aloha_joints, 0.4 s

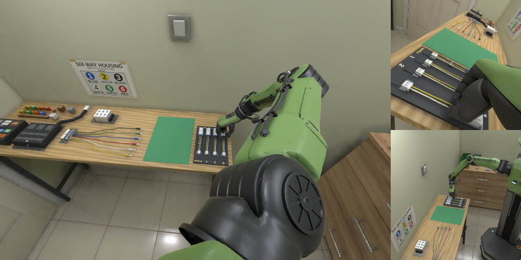R joints -58 89 63 52 70, 280 -568 831, -5 17 -98, 87 49 4, 5, tips 15 32 124, 16 60 125, 6 44 74, -10 40 66. Torso joints 706. Head -55 48. Camera 95 -65 1459, 38 -55 -74, -82 -57 0
[-1.013, 1.556, 1.100, 0.912, 1.227, 0.05, 0.015, 0.032, 0.124, 0.016, 0.060, 0.125, 0.006, 0.044, 0.074, -0.010, 0.040, 0.066, 0.706, -0.961, 0.839]

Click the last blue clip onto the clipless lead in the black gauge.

[-1.013, 1.556, 1.096, 0.919, 1.228, 0.04, 0.015, 0.033, 0.124, 0.016, 0.061, 0.125, 0.006, 0.044, 0.074, -0.010, 0.040, 0.065, 0.703, -0.960, 0.838]
